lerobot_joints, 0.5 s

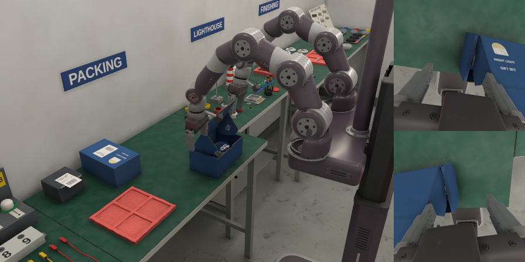R joints 1 25 28 89 18 33 -15, 493 -157 197, 11 17 -98, 0 -99 -17, 92. L joints 1 26 28 88 18 33 -15, 495 162 196, 11 -16 -98, 0 -99 17, 92. Torso joints 774. Base. Camera -187 1233 911, 48 -74 -47, -85 -52 -3
{"right_j1.pos": 0.9, "right_j2.pos": 25.0, "right_j3.pos": 28.3, "right_j4.pos": 88.9, "right_j5.pos": 18.2, "right_j6.pos": 32.9, "right_j7.pos": -15.4, "right_grip.pos": 98, "left_j1.pos": 1.3, "left_j2.pos": 25.8, "left_j3.pos": 27.9, "left_j4.pos": 88.2, "left_j5.pos": 17.6, "left_j6.pos": 33.4, "left_j7.pos": -15.0, "left_grip.pos": 97, "t1.pos": 774.0, "forward.pos": 0.0, "left.pos": 0.0, "turn_left.pos": 0.0}

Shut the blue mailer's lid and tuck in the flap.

{"right_j1.pos": 0.4, "right_j2.pos": 24.1, "right_j3.pos": 37.5, "right_j4.pos": 93.5, "right_j5.pos": 27.7, "right_j6.pos": 21.4, "right_j7.pos": -25.7, "right_grip.pos": 100, "left_j1.pos": 0.8, "left_j2.pos": 25.2, "left_j3.pos": 36.7, "left_j4.pos": 92.9, "left_j5.pos": 26.5, "left_j6.pos": 22.2, "left_j7.pos": -25.0, "left_grip.pos": 100, "t1.pos": 773.5, "forward.pos": 0.0, "left.pos": -0.1, "turn_left.pos": 0.0}
